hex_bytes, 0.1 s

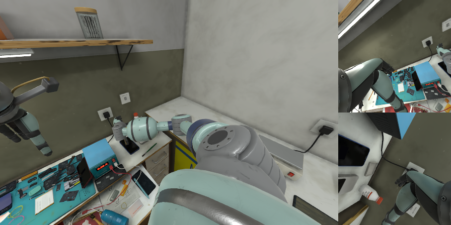R -282 486 614, 31 25 92, -94 19 27, 96, tips 15 -12 123, 21 106 124, 4 106 125, -13 107 122. L -348 238 206, 0 100 0, 86 0 -52, 96, tips 15 12 123, 21 -106 124, 4 -106 125, -13 -107 122. Camera 653, 1 56 83, 100 -1 0

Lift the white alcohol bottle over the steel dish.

82682382A80080080000080181980D8007E780D8007DA8008007DA800800800800800800800000800800800800800800800800800800800800
